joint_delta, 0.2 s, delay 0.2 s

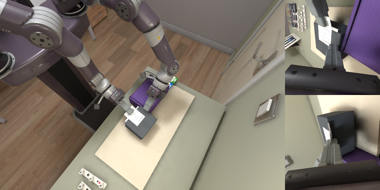R joints -40 46 67 62 47 -54 -94, 481 -4 112, 84 -6 -54, -54 5 -84, 2. L joints 2 83 -2 67 -123 -57 130, 541 54 125, -6 -70 -71, 6 71 -71, 0. Torso joints 860. Base. Camera 681 -164 777, -27 36 -89, 83 55 -3

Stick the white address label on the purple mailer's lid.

R511507497495490497490498 L510483503513495495459540 B500500500
